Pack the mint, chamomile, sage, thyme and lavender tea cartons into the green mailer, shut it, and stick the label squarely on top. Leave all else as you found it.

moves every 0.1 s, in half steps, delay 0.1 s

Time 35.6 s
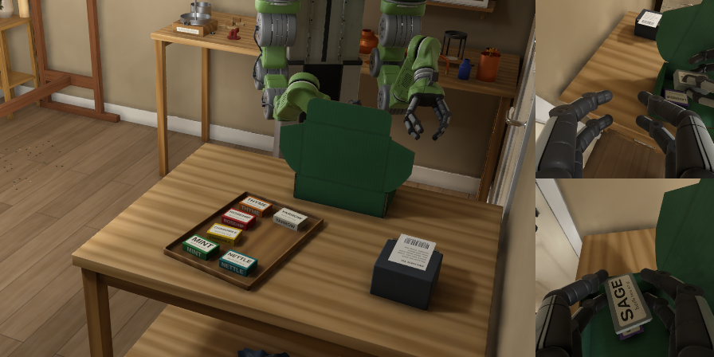C527 R576667613574553459451500413039t518472646i518527647m482530647r482470647e517669707 L613657636498565424400500502031t518523647i518476647m482476647r482524647e610672737

hold
Rm500482496r500520495
Rm500481495
R498498500r500520494
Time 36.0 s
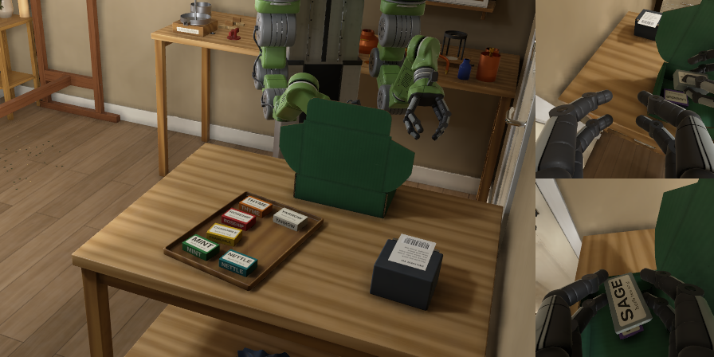C527 R575667613574553459451500413039t518472646i518527647m482530647r482471647e517669707 L613656636498565424400500502031t518523647i518476647m482476647r482524647e610672737

Rr500520494
Rm500480495r500521494e502540480
hold
Re504534484
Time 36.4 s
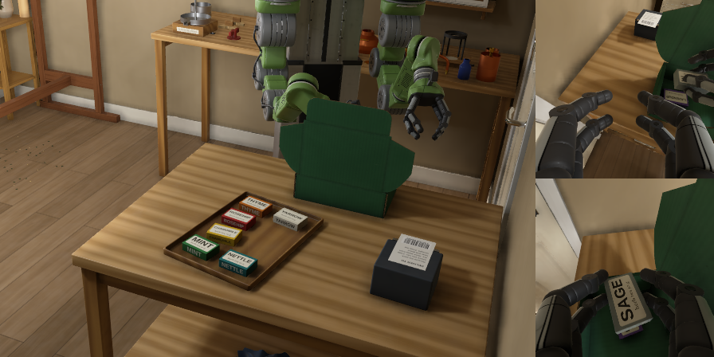C527 R575667613574553458451500413039t518472646i518527647m482530647r482471647e517670706 L613656637498564424400500502031t518523647i518476647m482476647r482524647e611672737

Rm500479495
Rr500522493
R498512504500496500500m500479494
R498544502500488500500
R498566500500482500500m500478494
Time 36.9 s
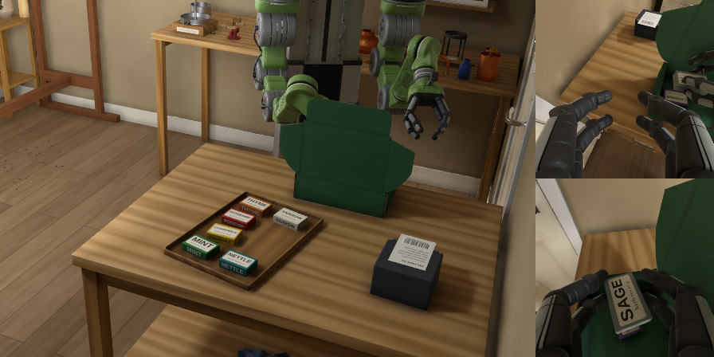C527 R575671613576553462455500411039t518472646i518527647m482529647r482471647e517671706 L613656637498564424400500502031t518523647i518476647m482476647r482524647e611672737

R500562500500482500500r500523493
R500548502498488500500
R500532502498494500500
R498520504t500495500i500505500m500482495r500518494
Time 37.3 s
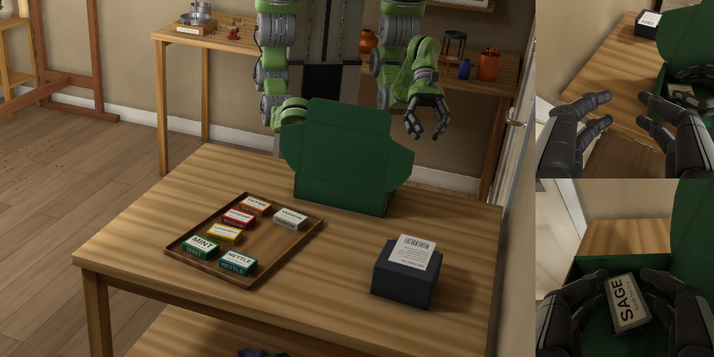C527 R575682613579553469463500407039t518472646i518527647m482529647r482471647e516673705 L613657636498565424400500502031t518523647i518476647m482476647r482524647e610672737

R498508502t500490500i500511500m500489496r500512496
R500502502t500489500i500512500m500492496r500508496
Rm500494497r500507497
Rm500496498r500505497
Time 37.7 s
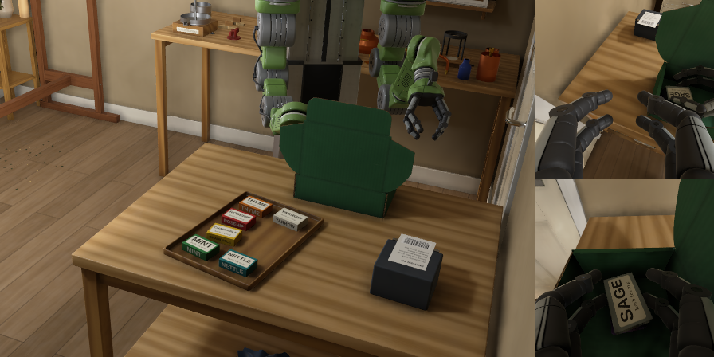C527 R575684613579553469463500407061t518461647i518538647m482530645r482470645e516674706 L613656637498564424400500502031t518523647i518476647m482476647r482524647e611672737

Rm500498499r500504498
Rm500499500r500502499
Rm500501500r500500501
Rm500502500r500498501
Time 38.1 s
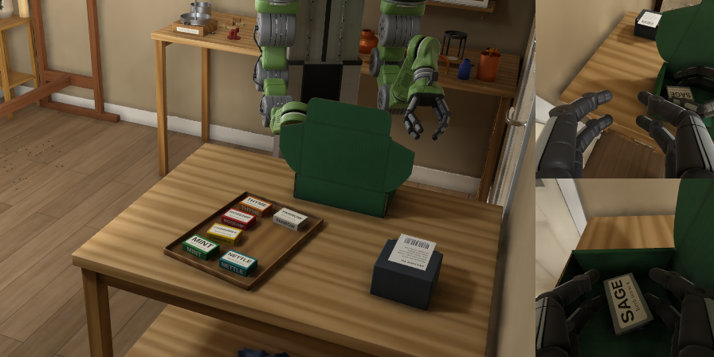C527 R575684613579553469463500407063t518460646i518540647m482532645r482469645e516674706 L613656637498564424400500502031t518523647i518476647m482476647r482524647e611672737

Rm500503501r500497501
Rm500505501r500495501
Rm500506501r500493501
Rm500505501r500494501
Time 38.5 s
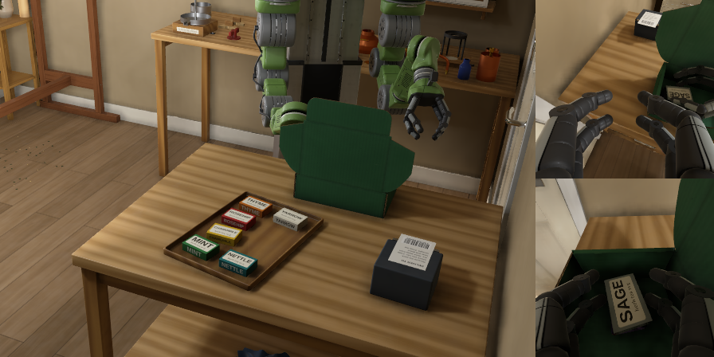C527 R575684613579553469463500407063t518460646i518540647m482535646r482466646e516674706 L613656637498565424400500502031t518523647i518476647m482476647r482524647e611672737

Rm500504500
Rm500502500r500498500
hold
R496486502
R490450506
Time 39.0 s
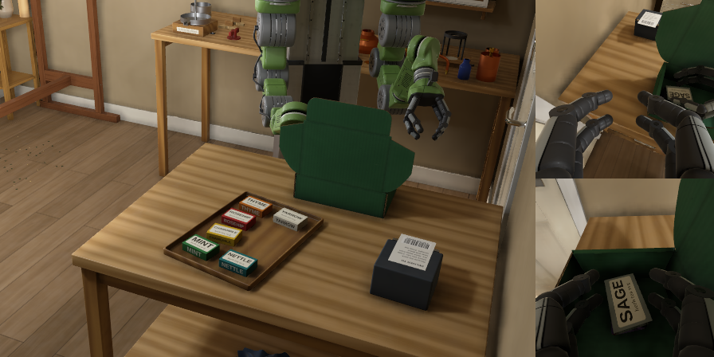C527 R575684613579553469463500407063t518460646i518540647m482540646r482461647e516674706 L613656637498564424400500502031t518523647i518476647m482476647r482524647e611672737

R480424512t500501500i500499500m500499500r500501500
R468424518502502502500t500505499i500493499m500493499r500507499
R450442527502504504500t500501500i500499500m500499500r500501500
R428466539502506506500t500504500i500494500m500494500r500506500
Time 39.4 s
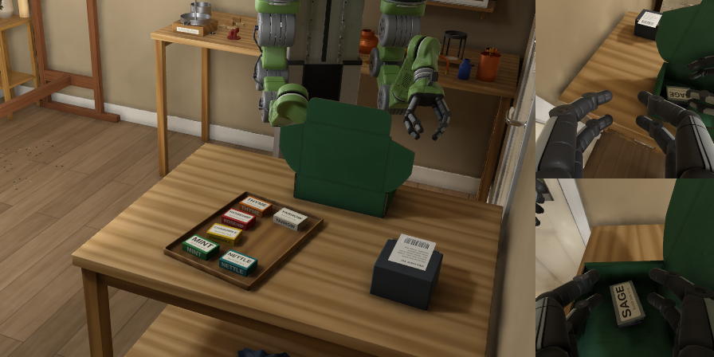C527 R571671615579553468463500407061t518462646i518538646m482538646r482462647e515670705 L613656637498564424400500502031t518523647i518476647m482476647r482524647e611672737

R411486549504508506500t500500501i500501501m500501501r500499501
R403494555504508506500i500501500r500499500e478512542 Le500498498
R403496557504508508500m500502500
R403498555504510508500t500499500
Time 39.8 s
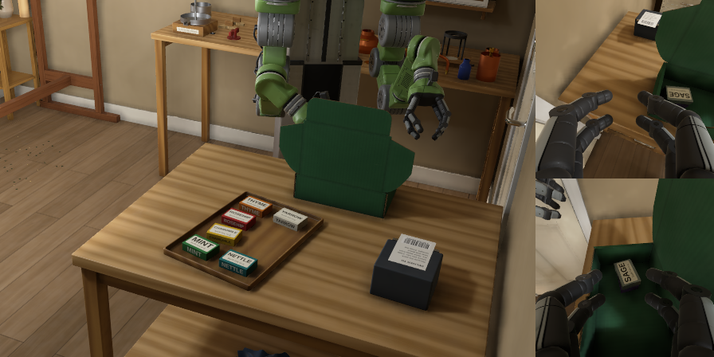C527 R553666625574557465457500410056t518464647i518536647m482536647r482464647e510670713 L613656637498565424400500502031t518523647i518476647m482476647r482524647e610672737

R403498553504510508500
R404498547504508508500
R404498533506506506500
R404500509504504504500
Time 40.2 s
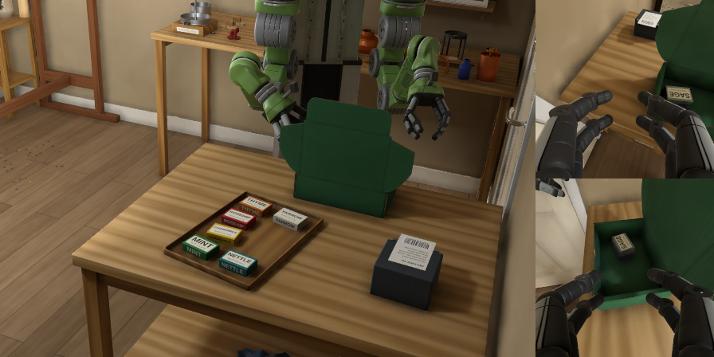C527 R532665636568562460450499413058t518463647i518537646m482537646r482463646e508668723 L613656637498565424400500502031t518523647i518476647m482476647r482524647e611672737

R408500481502504504500
R410500455
R417500439502502502500
R431504431500506500500
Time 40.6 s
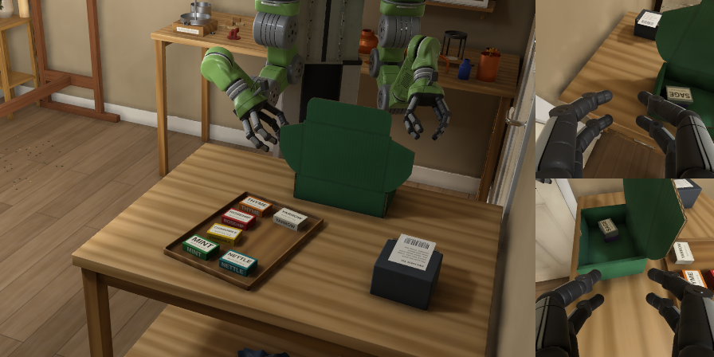C527 R509666631566564460448500415059t518463647i518537646m482537646r482463646e499662713 L613656637498564424400500502031t518523647i518476647m482476647r482524647e611672737

R449506429498510502500
R469510426498514502500
R487512424500516502500
R497514422500518500500
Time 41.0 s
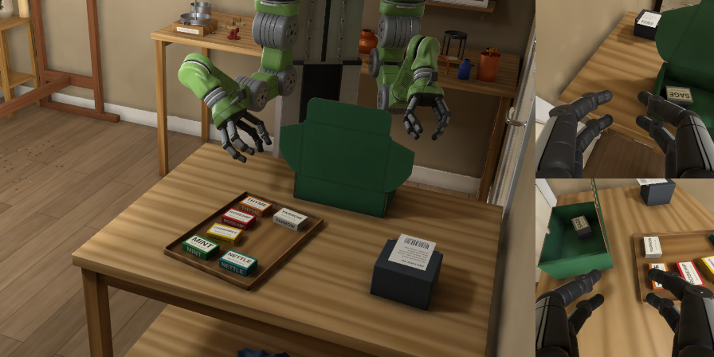C527 R499667617563564457443500418059t518463647i518537646m482537646r482463646e493661705 L613656636498564424400500502031t518523647i518476647m482476647r482524647e611672737

R499514422498520500500
R501516422498522502500
R501514434498518502500
R502506464
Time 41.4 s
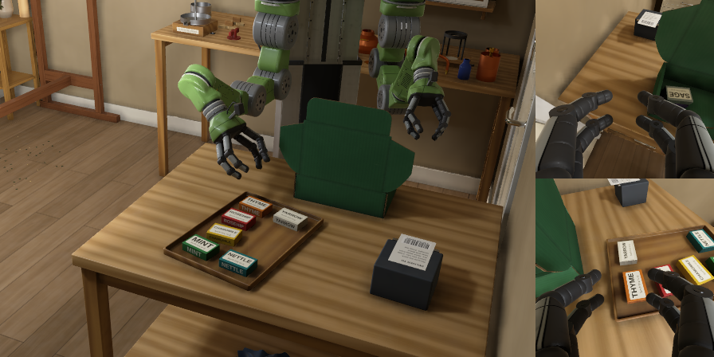C527 R498670600557565449433501426059t518463647i518537646m482537646r482463646e492661696 L613656636498565424400500502031t518523647i518476647m482476647r482524647e611672737

R502502490498506500500
hold
hold
hold
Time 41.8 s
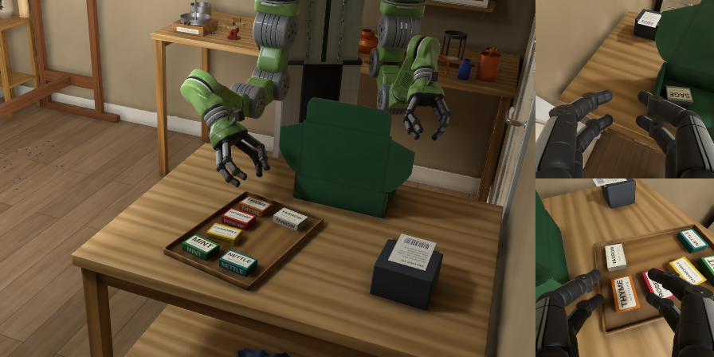C527 R498672595554564446429501429059t518463647i518537646m482537646r482463646e493662694 L613656637498565424400500502031t518523647i518476647m482476647r482524647e610672737

hold
hold
R502496502
hold
hold
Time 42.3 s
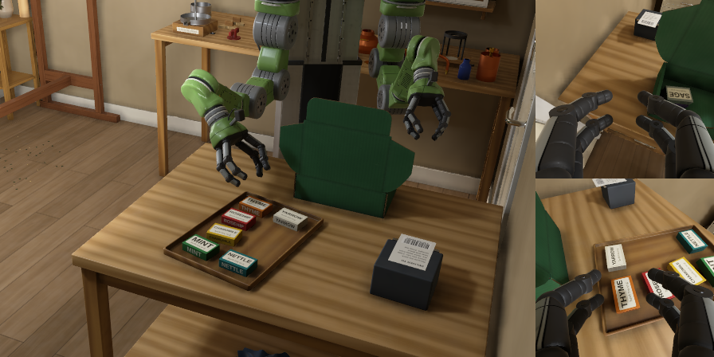C527 R498671595554564446429500429059t518463647i518537646m482537646r482463646e493662694 L613656637498565424400500502031t518523647i518476647m482476647r482524647e611672737

hold
R518530488
R532560476
R526562480
R514546490
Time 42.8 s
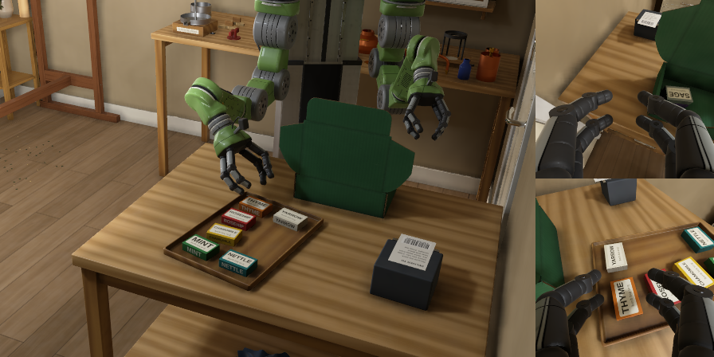C527 R502678592554564446429501429059t518463647i518537646m482537646r482463646e494665693 L613656637498564424400500502031t518523647i518476647m482476647r482524647e611672737

R506536498
R502530502
R500516504
hold
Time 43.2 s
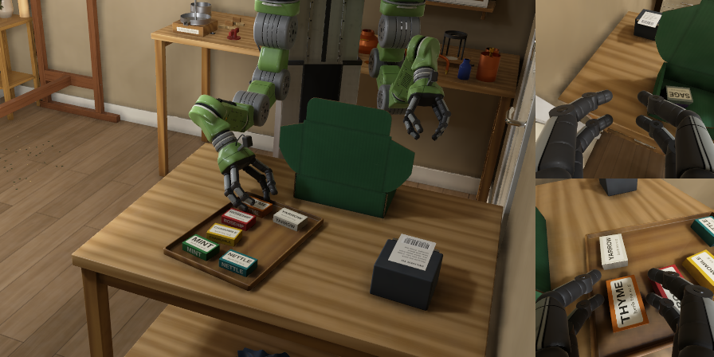C527 R503687591554564446429500429059t518463647i518537646m482537646r482463646e495668694 L613656637498565424400500502031t518523647i518476647m482476647r482524647e610672737

hold
Rt500503500i500497500m500497500r500503500
Rt500505500i500495500m500495500r500505500
Rt500505500
Rt500505500i500495500m500495500r500505500
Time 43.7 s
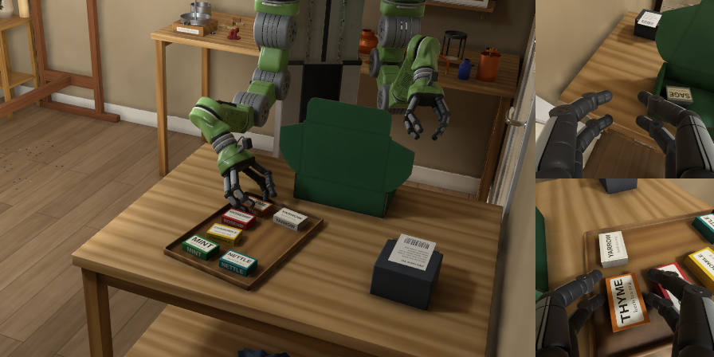C527 R503688591554564446429500429054t518465647i518535646m482535646r482465647e496669694 L613656636498565424400500502031t518523647i518476647m482476647r482524647e611672737

Rt500505500i500495500m500495500r500505500
Ri500495500m500495500r500505500
Rt500503499i500496499m500496499r500504499
Rt500505498i500492498m500491498r500509498
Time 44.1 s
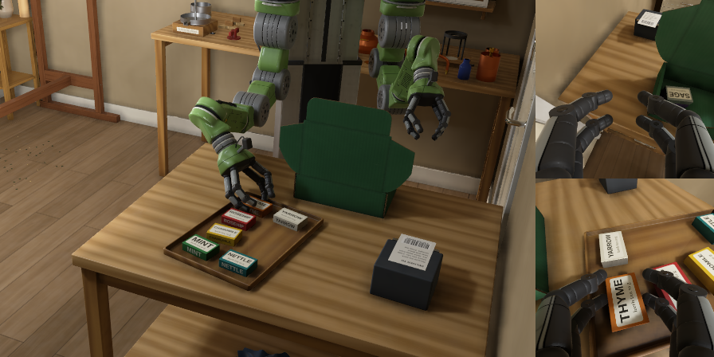C527 R503688591554564446429500429043t518471647i518530647m482530647r482469647e496669694 L613656637498565424400500502031t518523647i518476647m482476647r482524647e610672737

R500492502t500508498i500489497m500487497r500513497
R500464502t500507498m500487497r500513497
R500434504t500497501i500504501m500499500r500502500
R494426522500494500500i500508503m500499501
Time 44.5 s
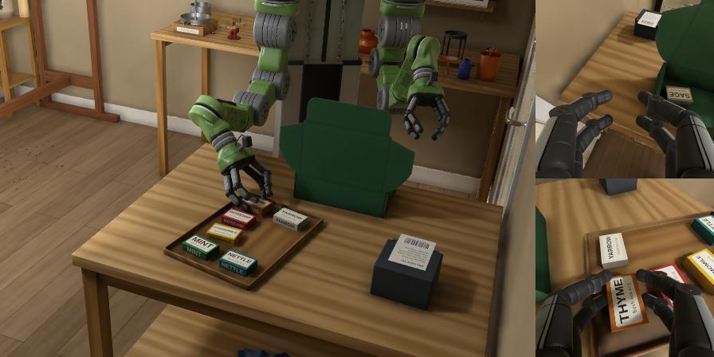C527 R503683591554564446429500430025t518479645i518519644m482529646r482471646e495666693 L613656636498565424400500502031t518523647i518476647m482476647r482524647e610672737

R484432544500486500500t500494502
R475446568500478500500m500497500r500504500
R473458586500474500500i500501500m500496499
R487470594500476500500m500495499
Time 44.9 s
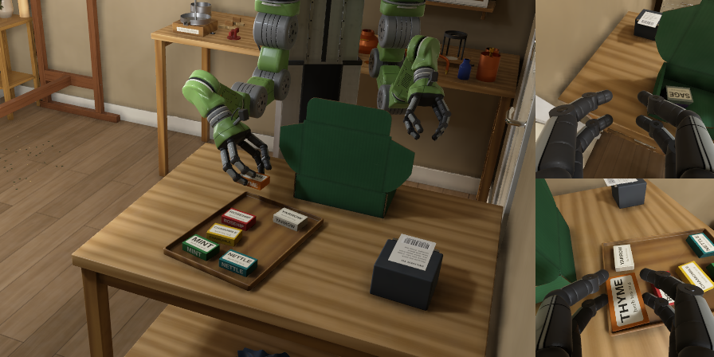C527 R500671599559564451436500423039t518472647i518527647m482530647r482470647e493661695 L613656636498565424400500502031t518523647i518476647m482476647r482524647e610672737

R509476594500480500500r500505500e508498544
R539486590502486500500m500495499r500505499e522520548 Le500498498
R561494587r500506499
R573498585m500494499
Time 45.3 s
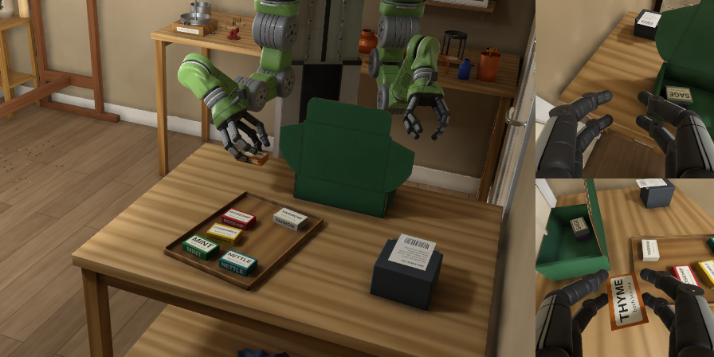C527 R502666619564564458446499416039t518472647i518528647m482530647r482470647e494661705 L613656637498565424400500502031t518523647i518476647m482476647r482524647e611672737

R577498581r500506499
R581500567502496500500m500493499
R582500547502494500500r500507498
R580502515504490502500
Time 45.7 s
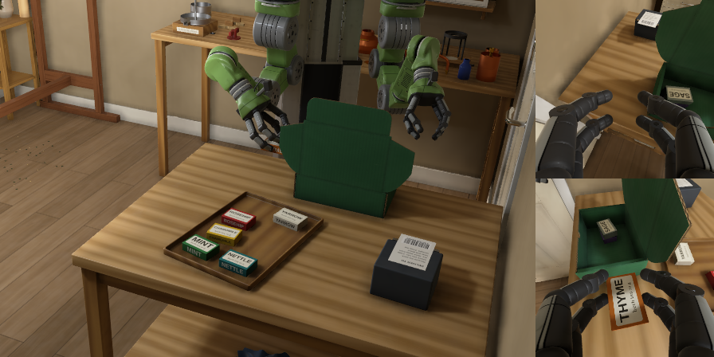C527 R518665635564565459447499415039t518472647i518528647m482530647r482470647e504666720 L613656637498564424400500502031t518523647i518476647m482476647r482524647e610672737

R580504487504488506500m500493498
R580502469504490506500m500492498r500508498
R578502459504490506500
R578502455504488506500m500492498
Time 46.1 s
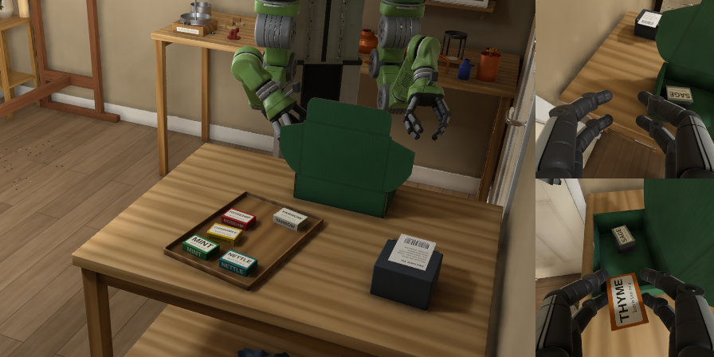C527 R537666633564569466454500411039t518472647i518528647m482529647r482471647e509666715 L613657636498565424400500502031t518523647i518476647m482476647r482524647e610672737

R578502455502488508500r500509498
R578502455502490508500m500491498
R574500457502490506500
R546498474500494504500r500510498
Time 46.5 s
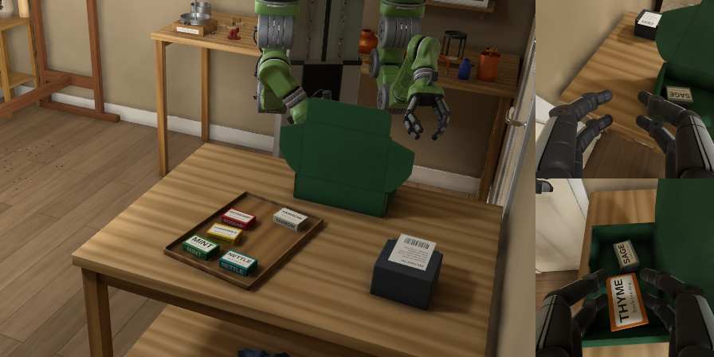C527 R552667624563573473461500408039t518472647i518528647m482529647r482471647e512663705 L613656637499564424400500502031t518523647i518476647m482476647r482524647e610672737

R516500492
hold
Rm500490498r500510497
R498498502r500511497
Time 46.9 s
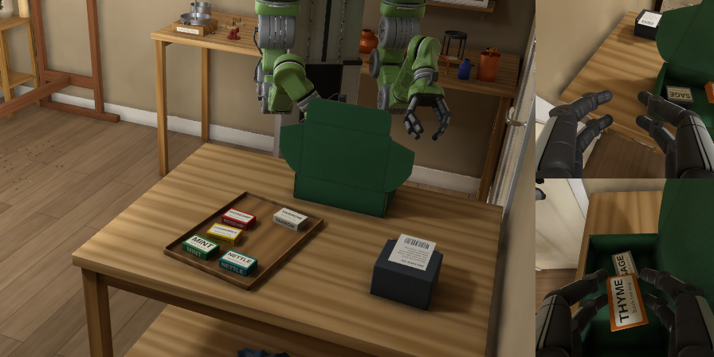C527 R558667620562574475464500407039t518472647i518528647m482529647r482471647e515662701 L613656637498564424400500502031t518523647i518476647m482476647r482524647e610672737

hold
R498500500
Rm500489498
Rr500511497
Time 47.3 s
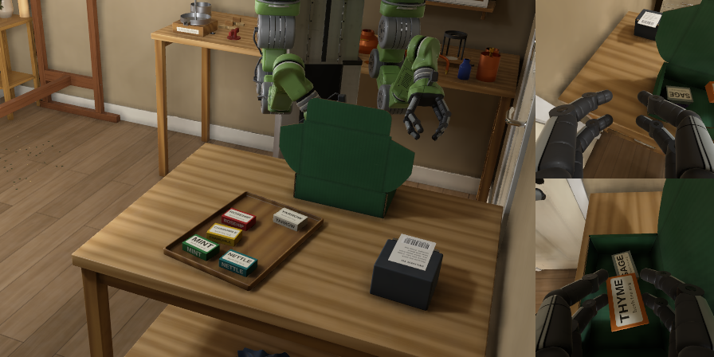C527 R558667620562574475463499407039t518472647i518528647m482529647r482471647e514662701 L613657636498565424400500502031t518523647i518476647m482476647r482524647e611672737

Rr500512497
hold
Rm500488498
R498518502
R498550502
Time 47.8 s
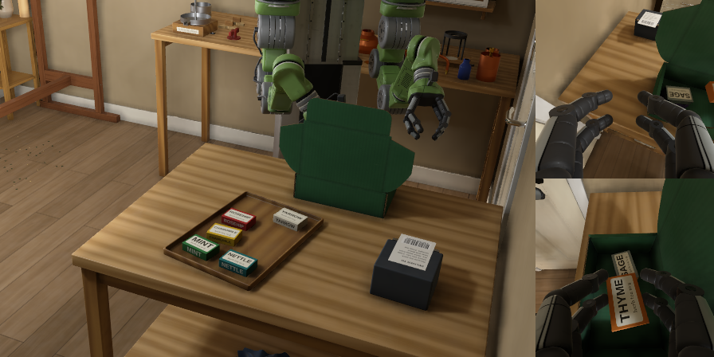C527 R558668620562574475463499407039t518472647i518528647m482529647r482471646e514662701 L613656637498565424400500502031t518523647i518476647m482476647r482524647e611672737

R498574502m500487497
R500576502500500500500r500513498
R500566504
R500548504
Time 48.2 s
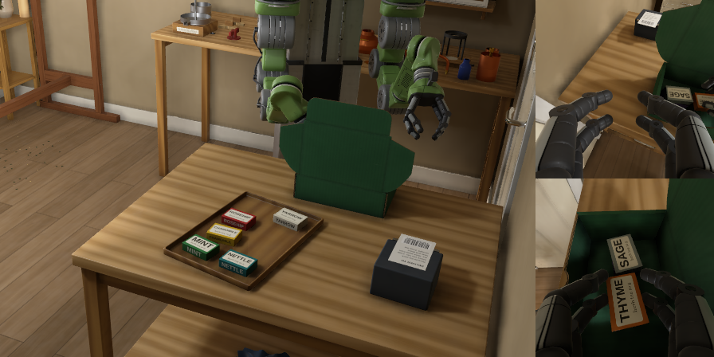C527 R558683620562574475463500407039t518472647i518528647m482529647r482471647e514669704 L613656637498565424400500502031t518523647i518476647m482476647r482524647e611672737

R500528502t500494500i500506500m500493497r500507498
Rt500490500i500510500m500498498r500501498
Rm500500498r500500498
Rm500501499r500499498
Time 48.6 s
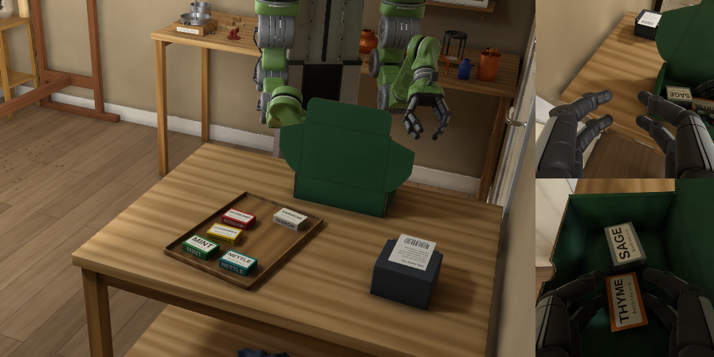C527 R558688620562574475463500407052t518465647i518534647m482530646r482470646e514672706 L613656637498564424400500502031t518523647i518476647m482476647r482524647e611672737

Rm500503499r500498499
Rm500503500r500497500
Rm500505501r500495501
Rm500505501r500495501
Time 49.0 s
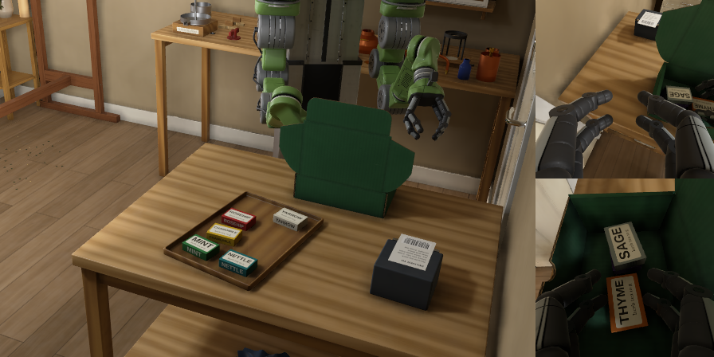C527 R558688620562574475463500407059t518462647i518537647m482533645r482467646e514672706 L613656637498565424400500502031t518523647i518476647m482476647r482524647e611672737

Rr500496501
Rm500503501r500497501
R496480504
R490442506r500499500
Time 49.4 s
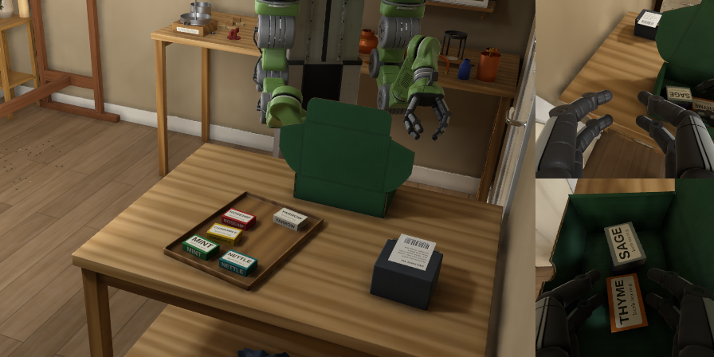C527 R557687620562574475463500407059t518462647i518537647m482538647r482463647e514672706 L613657636498565424400500502031t518523647i518476647m482476647r482524647e611672737

R484416508
R480412512500502498500e494464484
R468428524498506496500t500495500i500506500m500505500r500494500e488488500
R448452541496512492500t500489500i500511500m500511500r500489500
